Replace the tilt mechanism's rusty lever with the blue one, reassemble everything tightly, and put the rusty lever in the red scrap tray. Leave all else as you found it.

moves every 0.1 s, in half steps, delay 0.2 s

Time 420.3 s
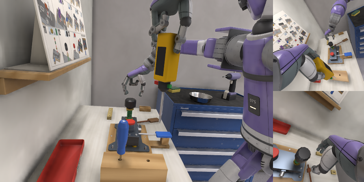C515 R501554444499600500404500529054t515513624i524583625m506582625r490540566e555496505 L517498350501600498556498417035t515480624i524430625m506430625r490457556e568486279

R561554568502560499500t499495501i500502501r500500501
R570560545502556499500t499490501i501504500r500500501
R577566531502556499500
R581570521500554500500
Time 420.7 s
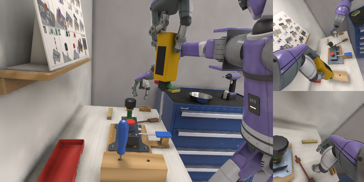C515 R512563460500600500424500566049t515516624i523580626m506580625r490540566e564498510 L517498350501600498556498417035t515480624i524430625m506430625r490457556e568486279

R574572519500550500500
R556570513500538500500
R539566508502526499500e480524487
R519550504e482516488
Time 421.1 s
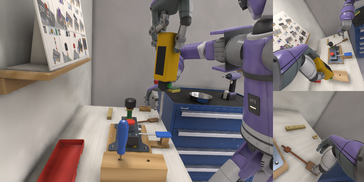C515 R528578465500600500453500589052t515514624i524580625m506580625r490540566e564504509 L518498350501600498556498417035t515480624i524430625m506430625r490457556e568486279

R504532502
R500516500
hold
hold
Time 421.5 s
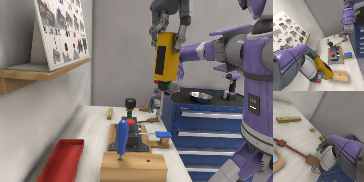C515 R531587465500600501461499592052t515514624i524580625m506580625r490540566e561508507 L517498350501600498556498417035t515480624i524430625m506430625r490457556e568485279

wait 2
R497510502
R495522503498496501500
R492532503498494501500
R492534503500494500500
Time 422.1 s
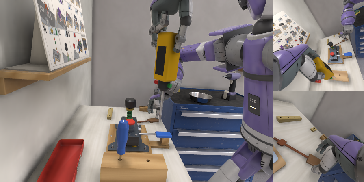C515 R531589466500600500460500592052t515514624i524580625m506580625r490540566e560508506 L518498350501600498556498417035t515480624i524430625m506430625r490457556e568486279

R496528501
R498522501
hold
R500504500
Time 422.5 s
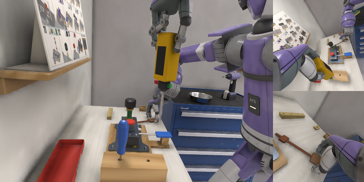C515 R530595466500600500457500590052t515514624i524580625m506580625r490540566e559511505 L517498350501600498556498417035t515480624i524430625m506430625r490457556e568486279

hold
Rt500506500i500495500m500495500
hold
Ri500495500m500495500
Rt500504500i500496500m500495500
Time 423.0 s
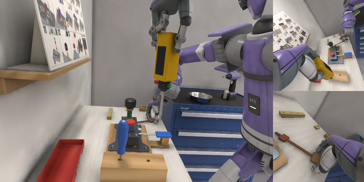C515 R529596466500600500457500590047t515516624i524578625m506578625r490540566e559511505 L517498350501600498556498417035t515480624i524430625m506430625r490457556e568486279

Rt500504500i500496500m500496500
Rt500504500i500496500m500495500
Rt500504500i500496500m500495500
Rt500499500i500496500m500500501
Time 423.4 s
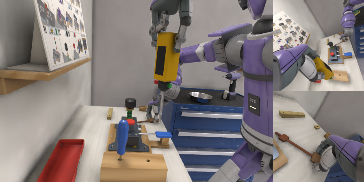C515 R529596466500600500457500590036t515522624i524572625m506572625r490540566e559511505 L517498350501600498556498417035t515480624i524430625m506430625r490457556e568486279

Rt500501500i500501501m500499500
Rt501518496i499494499m500492497r500500498
Rt503535488i498486496m499484494r500500497
Rt505543481i497479493m499479491r500500497
Rr500500497
Rt505542481i498477492m499477490r500500497
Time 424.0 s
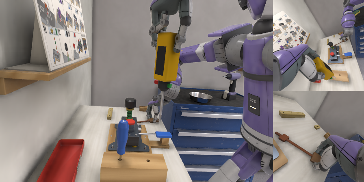C515 R529596466500600500457500590031t515524624i524570625m506570625r490540564e559511505 L517498350501600498556498417035t515480624i524430625m506430625r490457556e568486279

Rr500500497
Rm500477490r500500497
hold
Rr500501497
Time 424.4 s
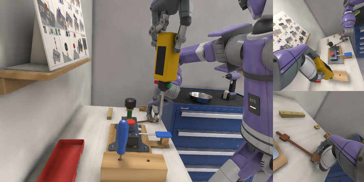C515 R529596466500600500457500590030t515525624i524570625m505569625r490540561e559511505 L517498350501600498556498417035t515480624i524430625m506430625r490457556e568486279

hold
R500492500
R500480500r500501499
R500458500
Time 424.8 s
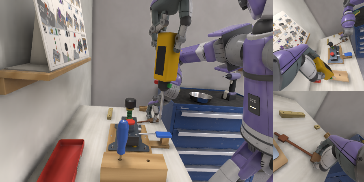C515 R529596466500600500457500590030t515525624i525569625m507569625r490541557e559511505 L517498350501600498556498417035t515480624i524430625m506430625r490457556e568486279

R498432501
R486418500t505543480r500501499
R463420498500496500500e505466508
R433436496500492500500e485470495
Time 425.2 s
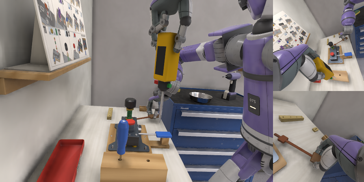C515 R529588466500600500457500590030t515525624i525569625m507569625r490542556e562508507 L517498350501600498556498417035t515480624i524430625m506430625r490457556e568486279

R407458493500490500500
R394474490500488500500
R387480488498488501500
R388484482498486501500
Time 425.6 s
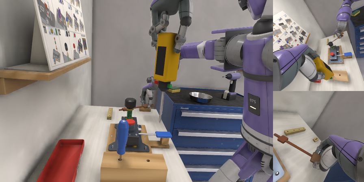C515 R517574465500600500453500588030t515525624i525569625m507569625r490543555e559503507 L518498350501600498556498417035t515480624i524430625m506430625r490457556e568486279

R390486474498482501500e445492459
R398490464501468502500
R407492456499448503500
R417494449499436503500
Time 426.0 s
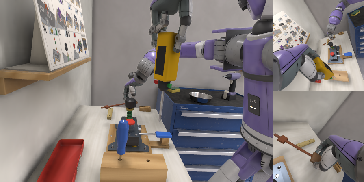C515 R493571462501600499444501583030t515525624i525569625m507569625r490543555e549502500 L517498350501600498556498417035t515480624i524430625m506430625r490457556e568486279

R420496440499430503500
R425500429499428503500t506543480e473496473
R434502424499428503500e474498471
R441502417499436503500e468500461
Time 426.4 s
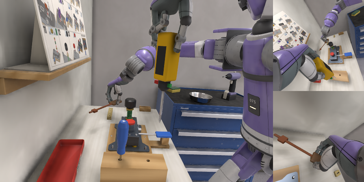C515 R475570451501600500415501553030t515525624i525569625m507569625r490543555e543501494 L518498350501600498556498417035t515480624i524430625m506430625r490457556e568486279

R446504409498450501500e458504446
R452506400498466501500e452508433
R458506391498476501500e453510423
R465508391499482503500e457512419
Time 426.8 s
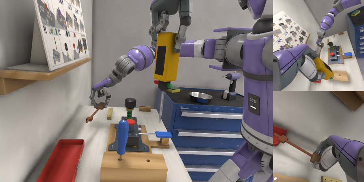C515 R462570435501600500401501511030t515525624i525569625m507569625r490543555e535501486 L517498350501600498556498417035t515480624i524430625m506430625r490457556e568485279

R469508386499482503500e459512412
R474512390500482500500e466514410
R474512390500482500500e472516406
R476518394498486501500e480520403
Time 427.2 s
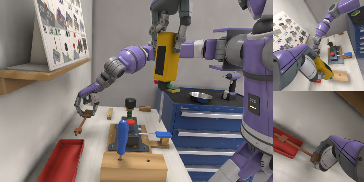C515 R453572412500600500400500496030t515525624i525569625m507569625r490543555e525503468 L517498350501600498556498417035t515480624i524430625m506430625r490457556e568486279

R483524404e487524406
R489526424e495522420
R495522448t507543480e499518443
R497512473
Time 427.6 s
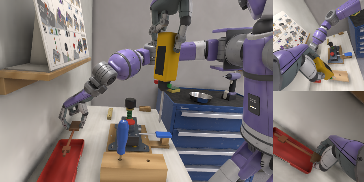C515 R448576390501600500401501486030t515525624i525569625m507569625r490543555e521507448 L517498350501600498556498417035t515480624i524430625m506430625r490457556e568485279

hold
R499498498
hold
hold
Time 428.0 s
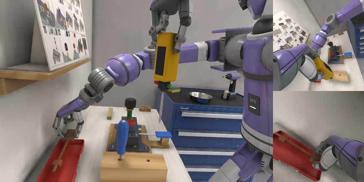C515 R447579382500600499401500486030t517525624i525569625m507569625r490543555e521510439 L517498350501600498556498417035t515480624i524430625m506430625r490457556e568485279

R502508499
R502522499
R502540499 Lt506455482i498523493
R502552499
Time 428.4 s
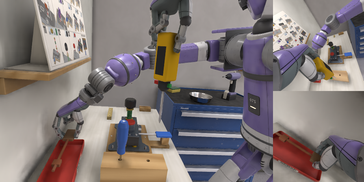C515 R447580382500600499401500486030t517525624i525569625m507569625r490543555e521510439 L517498350501600498556498417035t515480624i524430625m506430625r490457556e568485279

R502550499
R500542500
R500530500t504543479i496478493m498479491
R502522499t503534487i497483495m498484494
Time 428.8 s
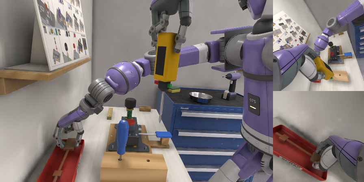C515 R447589382500600499401500486030t517525624i525569625m507569625r490543555e522516436 L517498350501600498556498417035t516480624i525429626m506430625r490457556e568485279

Rt501512497i499494498m500494498
R500502500t500499500i501500500m501500500
Rt500499500i501501500m501501500
Rt500499500i501502500m501502500
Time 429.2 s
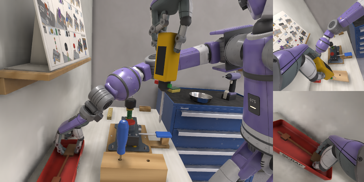C515 R448595382500600499401500486031t517524624i524570625m506569625r490543555e523519434 L517498350501600498556498417035t516480624i525429626m506430625r490457556e568485279

Rt500499500i500502500m500502500
Rt500495500i500505500m500505500r500499502
Rt499495500i499504500r500499505
Rt499498500i499501500r500497506
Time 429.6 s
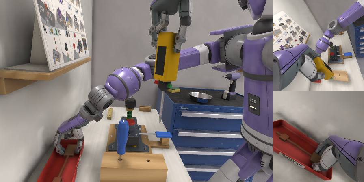C515 R447594382500600499401500486036t517521625i525572625m507572625r490543555e523519434 L517498350501600498556498417035t516480624i525429626m506430625r490457556e568485279

Rt498498500i499498500m499504500r500498506
Ri500498500m499505500r500499505
Rt498498500r500500504
Rt499497500
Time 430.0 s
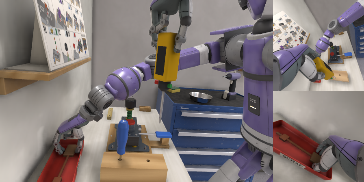C515 R447594382500600499401500486039t516521624i524575625m507573625r490540562e523519434 L517498350501600498556498417035t516480624i525429626m506430625r490457556e568485279

Rm500505501
Rt500496500m500505501
R500498500m500505501
R500488500t500495500m500505501
R500474500t500494500
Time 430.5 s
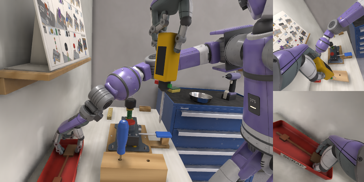C515 R447594382500600499401500486038t514522624i524574625m506575625r490540566e523519434 L517498350501600498556498417035t516480624i525429626m506430625r490457556e568485279

R500450500m500504500e489464519
R501430504t501500500m500498499
R505418516t501502500m500495499 Li496524492
R510426534502500499500t500503500m500495500
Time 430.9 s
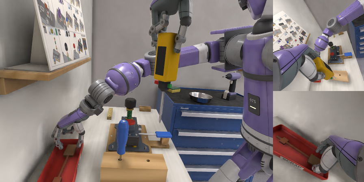C515 R447587382500600499401500486045t514517624i524574625m506580626r490540566e522516436 L517498350501600498556498417035t516480624i525429626m506430625r490457556e568486279

R517444563
R523464590e511468601
R527480604e520474608
R530484605e529480603
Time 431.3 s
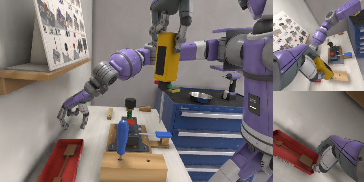C515 R450573391500600500401500486040t515520624i524574625m506574625r490540566e521506449 L517498349501600498556498417035t516480624i525429626m506430625r490457556e568486279

R532484604e538482602 L499504503500506500500
R532480601e542482594 L498512508500514500500
R535480599e546482589 L498526516500528500500
R539474601500498500500e556480590 L495538522500542500500
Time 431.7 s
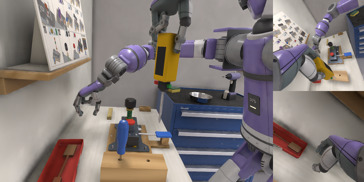C515 R456569413499600500401499486040t515520624i524574625m506574625r490540566e527502471 L517499350501600498553498416035t516480624i525429626m506430625r490457556e568486279

R543472596500496500500e562482584 L496548527500554500500
R545466595500494500500e570480581 L495556529501560502500
R550466592501492497500 L494566528501552502500
R552460588501492497500 L494570523501540502500
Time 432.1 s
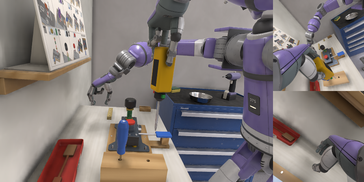C515 R465564433499600500401499484040t515520624i524574625m506574625r490540566e538498489 L517507355500600498524498403035t516480624i525429626m506430625r490457556e563490281

R553458585502494499500 L496574517498524501500
R553458582500494500500 L499572510
R553462578499494498500 L501554504
R545466566499494498500 L501530502
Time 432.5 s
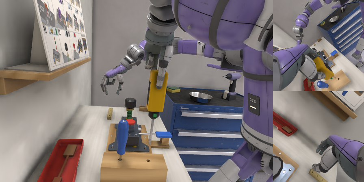C515 R476556452499600500402499479040t515520624i524574625m506574625r490540566e554495504 L515523359499600498499498400035t516480624i525429626m506430625r490457556e559499285

R533474550502494499500 L501514502
R520486530 L500504500
R509494513
hold
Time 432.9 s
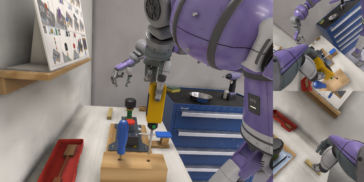C515 R484549464499600500403499475040t515520624i524574625m506574625r490540566e570495512 L516529360498600498499498400035t516480624i525429626m506430625r490457556e560503285

hold
hold
L500506500502500499500
L500518500503500498500
L501528497
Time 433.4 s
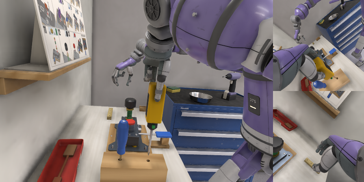C515 R485549465500600501403500475040t515520624i524574625m506574625r490540566e571495513 L515529360499600498499498400035t516480624i525429626m506430625r490457556e560503285

L501534497502498499500
L500542500e508514495
L500546500e507514496
L500544500e508516497
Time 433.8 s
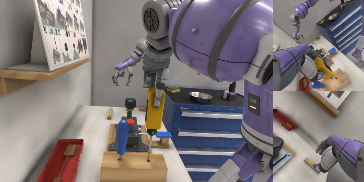C515 R485549465500600501403500475040t515520624i524574625m506574625r490540566e571495513 L515535359500600500500500400035t516480624i525429626m506430625r490457556e561506284

L502544499
L500538500
R500502500 L500528500
L501518502
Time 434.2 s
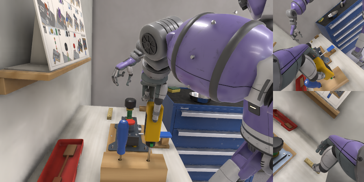C515 R485549465500600500403500475040t515520624i524574625m506574625r490540566e571495513 L515545359500600500500500400035t516480624i525429626m506430625r490457556e563510284

L501516502t503465489i497519495m499516494
L500510500t501488498i499506499m500506498
Lt500501500i500499500m500499500
Lt500501500
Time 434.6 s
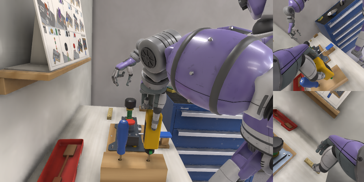C515 R485549465500600501403500475040t515520624i524574625m506574625r490540566e571495512 L515550359500600500500500400035t516481624i524429626m506430625r490457556e563513284

Lt500501500i500498500m500498500
Lt500501500i500498500m500498500
Lt500504500i500495500m500494500r500501501
Lt499507500i500491500m500490500r500502505
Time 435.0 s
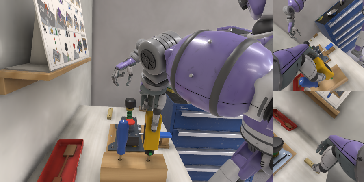C515 R485549465500600501403500475040t515520624i524574625m506574625r490540566e571495512 L515550359500600500500500400041t516484625i524427626m506428625r490457556e563513284

Lt499508500i500490500m500489500r500501505
Lt499505500m500493500r500501505
Lt500501500r500501505
Li499499500r500501504
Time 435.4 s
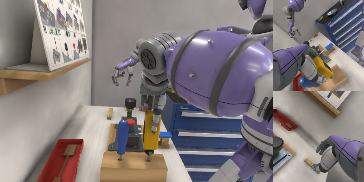C515 R485549465500600501403500475040t515520624i524574625m506574625r490540566e571495512 L515550359500600500500500400058t515491625i524417626m507417626r490458561e563513284

Lt500502500i499497500m500497500r500501503
hold
hold
hold
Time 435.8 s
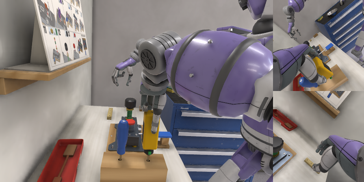C515 R485549465500600501403500475040t515520624i524574625m506574625r490540566e571495512 L515550359500600500500500400063t515492625i524414626m507414626r490460565e563513284

hold
L500488500
L500470500
L500444500
L500424500
L500414500e485458503
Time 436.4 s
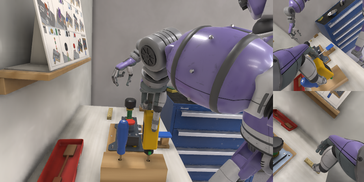C515 R485549465500600501403500475040t515520624i524574625m506574625r490540566e571495512 L515548359500600500500500400065t515493625i524413626m507413626r490460566e563512284

L500416500e484458505
L500436500e489468505
L500458500
L500482500
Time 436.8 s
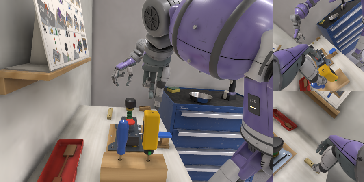C515 R485549465500600501403500475040t515520624i524574625m506574625r490540566e571495512 L515531359500600500500500400065t515493625i524413626m507413626r490460566e560504284

hold
L500500500
hold
hold
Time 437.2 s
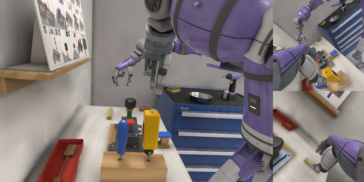C515 R485549465500600501403500475040t515520624i524574625m506574625r490540566e571495512 L515525359500600500500500400065t515493625i524413626m507413626r490460566e559501285

hold
hold
hold
hold
